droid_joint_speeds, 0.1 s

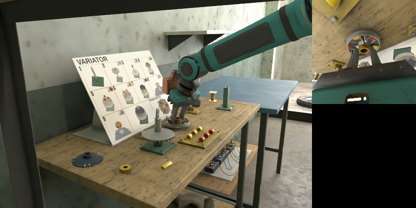R joints 37 -6 119 -8 42 17, 531 -377 37, 28 -32 -91, 76 65 0, 31. Camera 455 563 344, 16 -95 -26, -99 -16 -2

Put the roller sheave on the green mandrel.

[0.00, -0.01, -0.02, 0.00, 0.03, 0.00, 0.77]
